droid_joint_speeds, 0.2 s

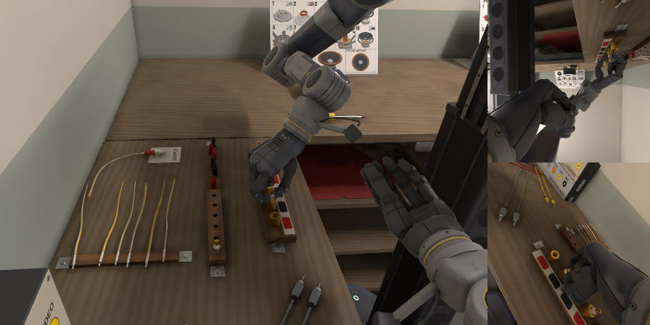R joints 44 39 -121 122 -3 -78 64, 319 4 35, 7 3 -100, 90 43 8, 2, tips 17 34 107, 18 57 108, 7 45 64, -10 42 57, -22 41 52. L joints -44 -55 52 113 129 -95 112, 210 148 193, 34 -82 46, 48 57 66, 0, tips 15 -42 124, 22 -51 126, 4 -50 125, -12 -51 122, -27 -53 109. Torso joints 632. Base. Camera 466 542 493, -14 -82 -56, -99 15 3

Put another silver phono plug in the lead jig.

[0.00, 0.00, 0.00, 0.00, 0.00, 0.00, 0.00, 0.94, 0.001, -0.017, 0.001, 0.000, 0.015, 0.000, 0.000, 0.000, 0.000, 0.000, 0.000, 0.000, 0.000, 0.000, 0.000, 0.00, 0.00, 0.00, 0.00, 0.00, 0.00, 0.00, 1.00, 0.000, 0.000, 0.000, 0.000, 0.000, 0.000, 0.000, 0.000, 0.000, 0.000, 0.000, 0.000, 0.000, 0.000, 0.000, 0.000, 0.000, 0.000, 0.00]
